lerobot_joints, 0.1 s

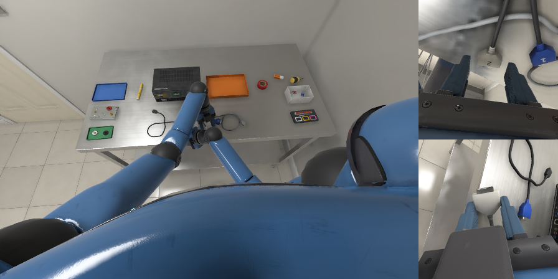R joints -22 -7 106 26 -61 -101, 460 35 884, 41 59 -70, 73 25 64, 38. L joints -31 37 56 14 -105 -131, 494 -101 886, -31 -9 -95, 27 -96 1, 54. Torso joints 725. Camera 90 -14 1629, 41 -10 -91, -23 -97 0
{"right_j1.pos": -22.5, "right_j2.pos": -6.9, "right_j3.pos": 106.3, "right_j4.pos": 26.4, "right_j5.pos": -61.1, "right_j6.pos": -100.7, "right_grip.pos": 40, "left_j1.pos": -31.5, "left_j2.pos": 36.9, "left_j3.pos": 55.6, "left_j4.pos": 14.4, "left_j5.pos": -104.7, "left_j6.pos": -130.7, "left_grip.pos": 57, "t1.pos": 725.1}

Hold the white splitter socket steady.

{"right_j1.pos": -22.5, "right_j2.pos": -6.9, "right_j3.pos": 106.3, "right_j4.pos": 26.4, "right_j5.pos": -61.1, "right_j6.pos": -100.7, "right_grip.pos": 0, "left_j1.pos": -31.7, "left_j2.pos": 36.8, "left_j3.pos": 53.2, "left_j4.pos": 14.0, "left_j5.pos": -101.6, "left_j6.pos": -130.1, "left_grip.pos": 57, "t1.pos": 725.2}
